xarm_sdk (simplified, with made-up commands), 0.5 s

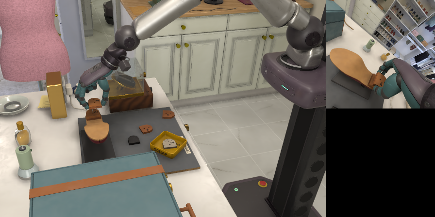R 760 -46 157, 2 -3 -100, 100 0 2, 37, tips 15 20 124, 24 72 126, 6 72 125, -10 43 56, -22 42 51. Camera 815 889 734, -25 -80 -54, -96 28 2
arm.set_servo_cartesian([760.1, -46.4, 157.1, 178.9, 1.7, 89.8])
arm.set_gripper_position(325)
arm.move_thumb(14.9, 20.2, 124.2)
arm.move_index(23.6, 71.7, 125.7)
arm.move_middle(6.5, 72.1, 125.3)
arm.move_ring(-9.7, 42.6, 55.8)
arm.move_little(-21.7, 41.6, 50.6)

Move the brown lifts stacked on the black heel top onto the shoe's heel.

arm.set_servo_cartesian([769.0, -50.5, 148.1, 178.4, 2.1, 89.8])
arm.set_gripper_position(197)
arm.move_thumb(15.8, 29.8, 122.6)
arm.move_index(22.9, 66.2, 124.3)
arm.move_middle(6.3, 67.5, 124.2)
arm.move_ring(-9.8, 42.7, 55.5)
arm.move_little(-21.4, 41.6, 50.6)
